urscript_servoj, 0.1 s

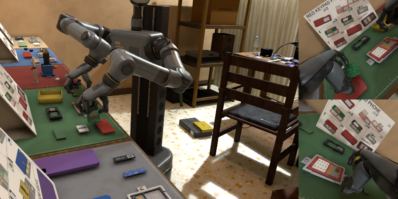R joints 105 26 -86 78 -106 92 -70, 561 80 52, 3 5 -100, 81 -59 0, 23, tips 17 19 108, 26 73 109, 6 44 75, -13 40 67. L joints 47 54 -20 86 79 -79 -10, 665 274 46, -8 -9 -99, -79 62 1, 21, tips 17 -20 107, 26 -71 109, 6 -44 66, -13 -42 59. Torso joints 465. Base. Camera 1321 947 450, -79 -51 -34, -56 82 6
servoj([1.8413, 0.4519, -1.5031, 1.3538, -1.8582, 1.5976, -1.2237]) # right
rq_move(195) # right
set_thumb([0.017, 0.019, 0.108]) # right
set_index([0.026, 0.073, 0.109]) # right
set_middle([0.006, 0.044, 0.075]) # right
set_ring([-0.013, 0.040, 0.067]) # right
servoj([0.8142, 0.9360, -0.3566, 1.4941, 1.3825, -1.3862, -0.1808]) # left
rq_move(199) # left
set_thumb([0.017, -0.020, 0.107]) # left
set_index([0.026, -0.071, 0.109]) # left
set_middle([0.006, -0.044, 0.066]) # left
set_ring([-0.013, -0.042, 0.059]) # left
set_torso([0.465])
set_base([0.000, 0.000, 0.0000])

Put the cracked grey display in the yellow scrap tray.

servoj([1.8458, 0.2976, -1.5219, 1.1451, -1.8558, 1.6312, -1.2765]) # right
rq_move(194) # right
servoj([0.8459, 0.9305, -0.3533, 1.4079, 1.4056, -1.3971, -0.2733]) # left
rq_move(238) # left
set_thumb([0.017, -0.023, 0.107]) # left
set_index([0.026, -0.069, 0.108]) # left
set_middle([0.006, -0.044, 0.067]) # left
set_base([0.000, 0.000, -0.0006])
